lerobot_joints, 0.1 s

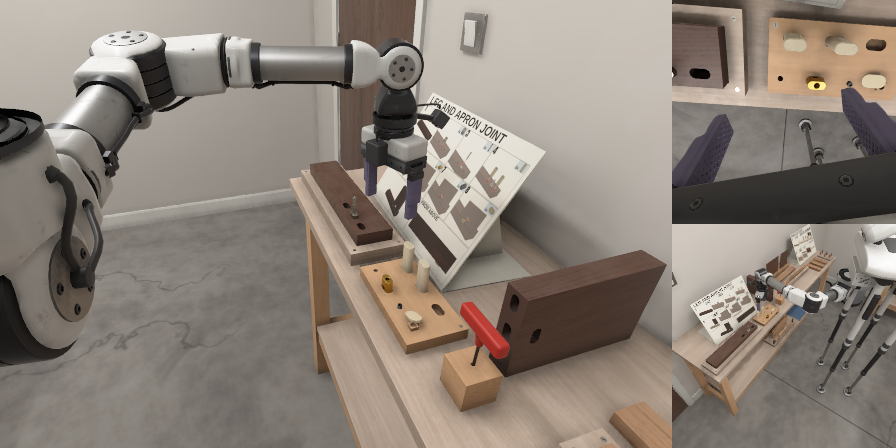R joints -58 102 91 97 78 88 149, 762 83 178, 1 0 -100, -13 -99 0, 95. Torso joints 649. Base. Camera 274 -323 507, 57 64 -52, 74 -67 -2
{"j1.pos": -58.0, "j2.pos": 102.4, "j3.pos": 90.6, "j4.pos": 96.8, "j5.pos": 78.3, "j6.pos": 87.6, "j7.pos": 149.2, "grip.pos": 86, "t1.pos": 649.1, "forward.pos": 0.0, "left.pos": 0.0, "turn_left.pos": 0.0}

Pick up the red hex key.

{"j1.pos": -55.7, "j2.pos": 102.6, "j3.pos": 89.8, "j4.pos": 102.6, "j5.pos": 77.7, "j6.pos": 86.9, "j7.pos": 144.6, "grip.pos": 86, "t1.pos": 649.1, "forward.pos": 0.0, "left.pos": 0.0, "turn_left.pos": 0.0}
